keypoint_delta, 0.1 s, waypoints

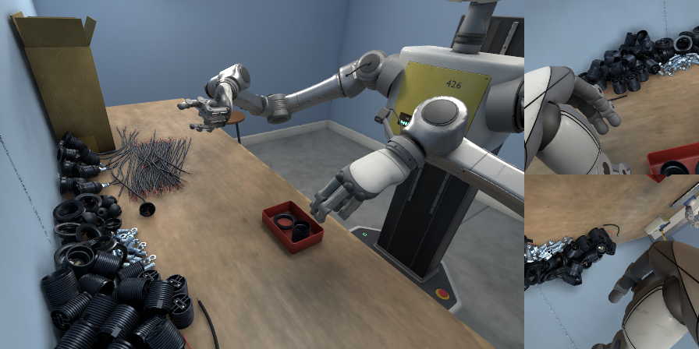R -170 241 667, -76 -6 -65, 57 43 -70, 32, tips 13 17 134, 17 84 136, 7 47 80, -11 43 72. L 140 321 418, -36 92 17, 74 17 65, 41, tips 14 -23 134, 25 -81 135, 6 -81 135, -11 -43 70. Camera 455, 2 51 86, 100 -4 0

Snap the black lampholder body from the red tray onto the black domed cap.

R498497486484534526490516509t500500500i500500500m499500500r500500499 L484499513524507496510509493t499504500i500498500m500499500r500500500
